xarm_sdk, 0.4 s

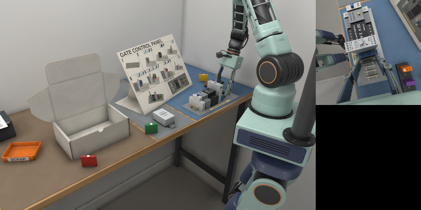R 304 -285 43, 9 29 -95, 96 -29 0, 57. Base. Camera -66 886 617, 47 -73 -49, -84 -54 0
arm.set_servo_cartesian([304.5, -284.7, 42.8, 179.7, -17.9, 73.5])
arm.set_gripper_position(348)
base.move(0.0, 0.0, 0.0)

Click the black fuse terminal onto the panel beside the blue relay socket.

arm.set_servo_cartesian([304.5, -284.7, 43.9, 180.0, -17.5, 73.3])
arm.set_gripper_position(443)
base.move(0.0, 0.1, 0.0)
